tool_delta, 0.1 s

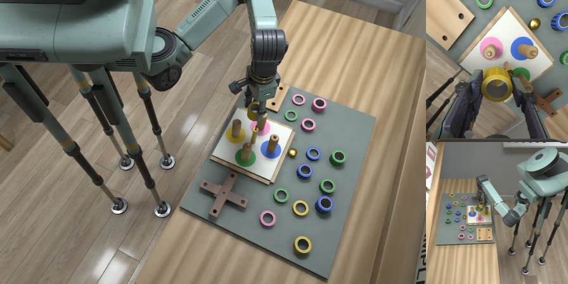R 124 775 533, 1 100 0, 31 -1 -95, 44. Base. Camera 1819, 0 88 48, 100 0 0

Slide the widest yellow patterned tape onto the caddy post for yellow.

R459487510500499500496 B500500500
